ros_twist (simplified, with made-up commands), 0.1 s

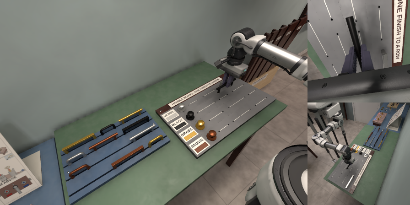R 632 -376 126, 1 0 -100, 100 1 1, 11. Base. Camera 310 203 613, 63 -32 -71, -53 -85 -8

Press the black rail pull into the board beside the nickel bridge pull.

twist: {linear: {x: 0.006, y: -0.231, z: -0.001}, angular: {x: 0.02, y: -0.03, z: 0.05}}
gripper: {position: 0.000}
cmd_vel: {linear: {x: 0.000, y: 0.000}, angular: {z: 0.00}}
